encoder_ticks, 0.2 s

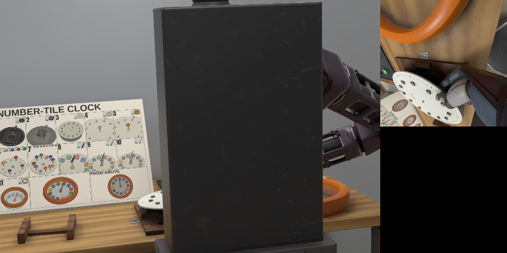R joints 42 62 -89 124 0 -29 -123, 424 -95 841, 71 70 -1, 2 -3 -100, 0, tips 13 33 103, 19 42 104, 5 42 104, -9 36 47, -19 36 42. Torso joints 662. Base. Camera -1015 257 1276, 97 -19 -17, -20 -98 -4
2527,2755,1040,3460,2051,1717,645,0,13,33,103,19,42,104,5,42,104,-9,36,47,-19,36,42,662,0,0,2048

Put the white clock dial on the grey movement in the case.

2515,2750,1045,3448,2036,1724,652,0,21,74,70,14,20,90,3,24,92,-9,35,47,-18,36,42,662,0,0,2048
